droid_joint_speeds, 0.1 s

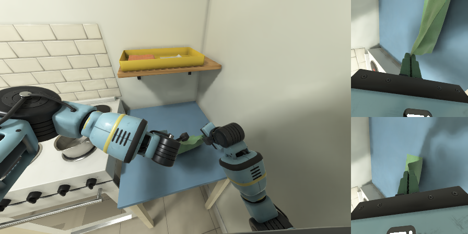R joints 38 9 -16 116 10 -93 73, 540 -173 940, 63 12 -77, -58 -59 -57, 2. L joints 114 12 -114 113 47 -88 31, 489 47 968, 68 16 -71, -70 -14 -70, 2. Torso joints 473. Base. Head -3 40. Camera 153 -4 1403, 76 -4 -64, -5 -100 0

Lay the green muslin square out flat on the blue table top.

[-0.19, 0.06, -0.02, 0.05, 0.03, 0.00, -0.05, 1.00, -0.22, -0.07, -0.06, 0.06, -0.12, -0.05, 0.20, 1.00, -0.001, 0.000, 0.000, 0.00, 0.00, 0.00]
